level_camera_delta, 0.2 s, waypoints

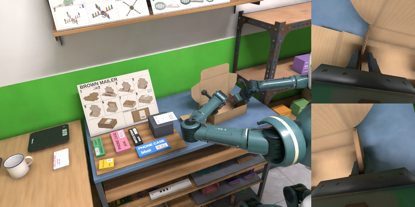R 425 829 1210, -22 84 50, 91 -1 42, 9. L 225 819 1112, -22 83 51, 92 0 40, 28. Base. Camera 1630, -5 54 84, 100 8 0

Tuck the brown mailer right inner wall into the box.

R500511499502500501491 L508465479500500500502 B500500500
